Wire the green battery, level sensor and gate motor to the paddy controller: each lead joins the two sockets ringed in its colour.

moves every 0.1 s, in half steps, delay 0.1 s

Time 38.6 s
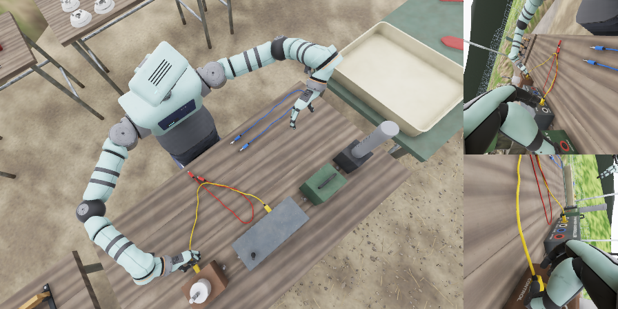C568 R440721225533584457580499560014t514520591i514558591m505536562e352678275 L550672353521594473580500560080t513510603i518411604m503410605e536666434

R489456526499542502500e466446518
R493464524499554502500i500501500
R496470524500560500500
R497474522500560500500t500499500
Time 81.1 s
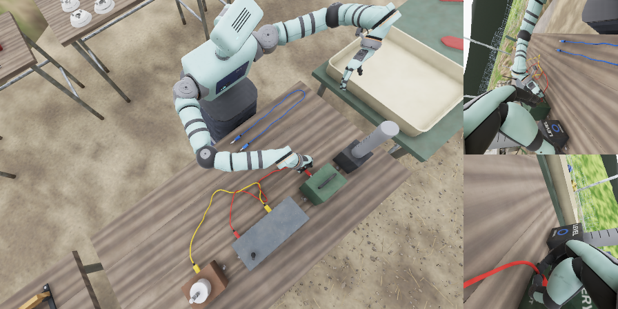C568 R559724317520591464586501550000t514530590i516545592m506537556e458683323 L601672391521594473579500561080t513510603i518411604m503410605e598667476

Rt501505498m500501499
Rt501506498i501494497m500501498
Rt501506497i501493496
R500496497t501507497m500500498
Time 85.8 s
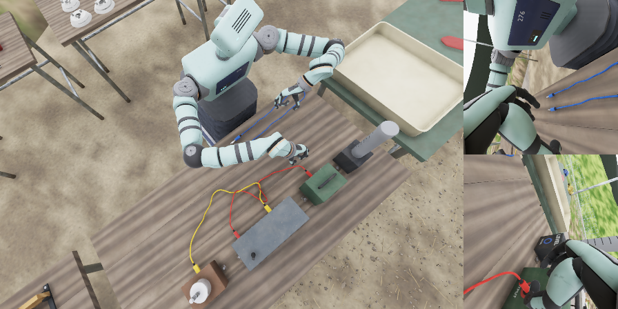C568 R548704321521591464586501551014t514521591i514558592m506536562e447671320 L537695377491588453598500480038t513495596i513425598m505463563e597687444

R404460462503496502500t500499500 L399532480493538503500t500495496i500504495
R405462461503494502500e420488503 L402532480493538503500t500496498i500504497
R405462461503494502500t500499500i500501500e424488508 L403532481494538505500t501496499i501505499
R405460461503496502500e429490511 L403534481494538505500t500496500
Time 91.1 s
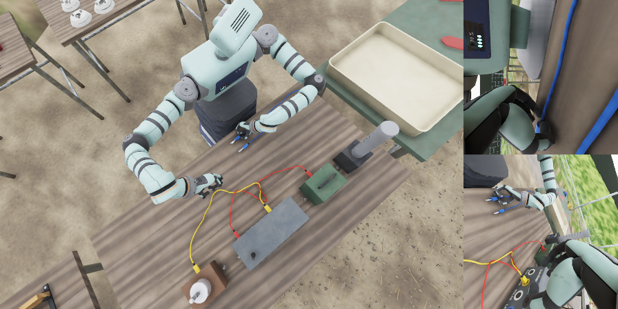C568 R468673287521594473579500561018t514518591i514561592m506536562e396662329 L488735367456582463564500423002t514472591i515451592m505463562e575696410

Lt500496500i500505500
Lt500496500i501505500
Lt500499499i500501499
L500500500t501495497i501505497m500500498
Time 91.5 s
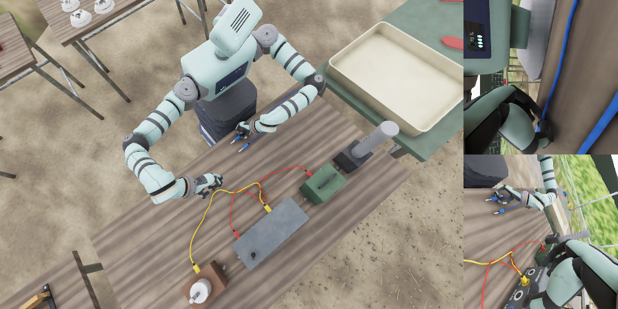C568 R468673288521594473579500561018t514518591i514561592m506536562e397662329 L488735367456582463564500423000t514471591i516454592m506463562e575696410

Lt501493496i501508496m500500497
hold
Lt501493497m500500497
Lm500500497
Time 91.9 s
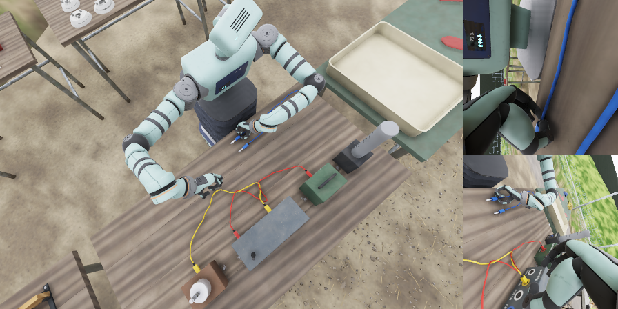C568 R468673287521594473579500561018t514518591i514561592m506536562e397662329 L488735367456582463564500423000t515470591i516455592m506463560e575696410

hold
Lm500500497
L502496501
L502486501
L500474503i501506496m500500498
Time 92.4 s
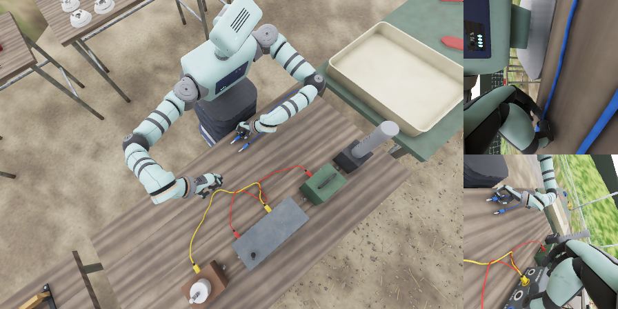C568 R468673287521594473579500561018t514518591i514561592m506536562e397662329 L488735367456582463564500423000t515470591i516456592m506463556e575696410

L499464504t500495498i501504498m500500498
L498456503t501496498
L499442502m500500501e502460494
L502430501
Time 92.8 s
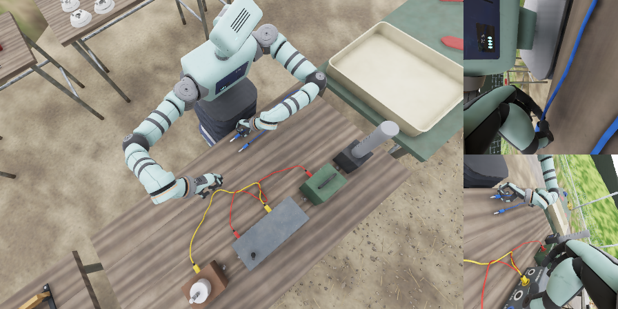C568 R468673287521594473579500561018t514518591i514561592m506536562e396662329 L488729367456582463564500423000t515470591i516456592m506463554e575692410

L508422503500496500500t500496498
L518422503500492500500
L545438502501478498500
L575458501501462498500t501495498
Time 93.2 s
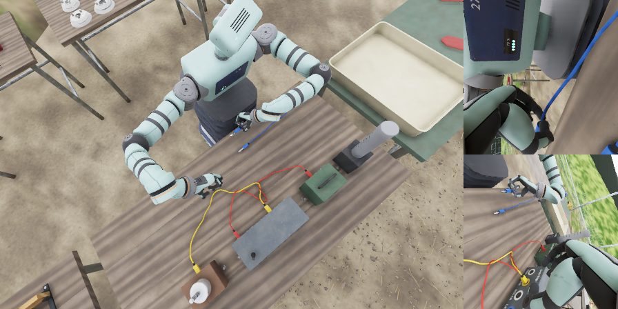C568 R468673287521594473579500561018t514518591i514561592m506536562e396662329 L490712366457582462566500425000t515471591i516456592m506463555e577681410

L594478502503454500500t501494498i501505497e562474575
L600492500504450498500t501494497m500499499
L602496498504450498500t501493497i501506496m500499498
L600496500503450500500i501507496
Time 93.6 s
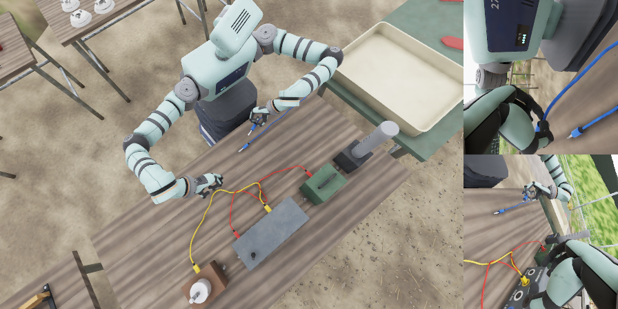C568 R468673288521594473579500561018t514518591i514561592m506536562e397663329 L510706366473583452588500452000t515470591i516456592m506463555e590674426

L602498498504448498500t501492497
L603498499504448498500m500500499
L603498499503450500500e515476569
L602496498503450500500e510474563
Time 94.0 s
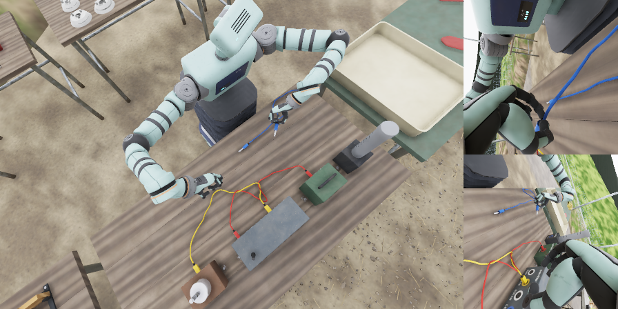C568 R468672287521594473579500561018t514518591i514561592m506536562e397663329 L533706365494585447599500490000t515470591i518456592m506462553e597671445

L600496497504448498500e507484553
L601498495503448500500e504488547
L601498495503450500500
L599500494503452500500
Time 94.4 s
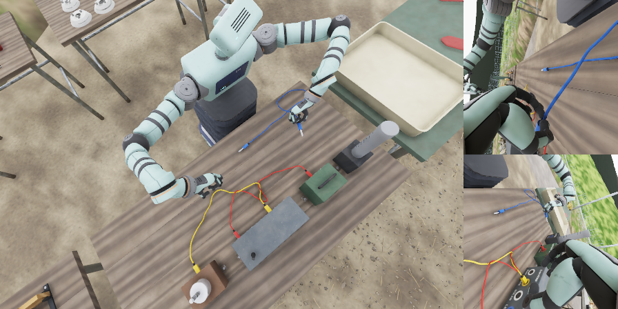C568 R468672288521594473579500561018t514518591i514561592m506536562e396662329 L557706364514586451596500529000t515470591i518456592m506462553e599667459

L588512486503458500500
L577526478503468500500
L559538471500480500500
L541546465500490500500
